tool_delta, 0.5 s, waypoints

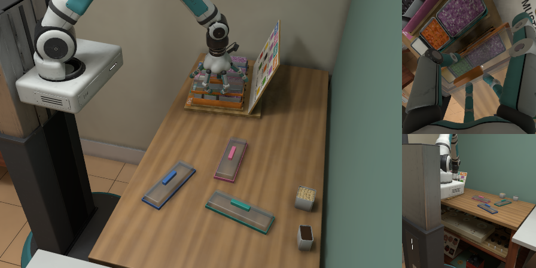R 78 843 1311, 5 99 13, -15 14 -98, 63, tips 0 -40 146, 103 -33 137, 23 33 146, -23 33 147, -104 -33 137. Base. Camera 954, 1 64 77, 100 -2 0

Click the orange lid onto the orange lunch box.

R502499512500499500485t500515495i494502504m496486496r506486495l504501503 B500500500
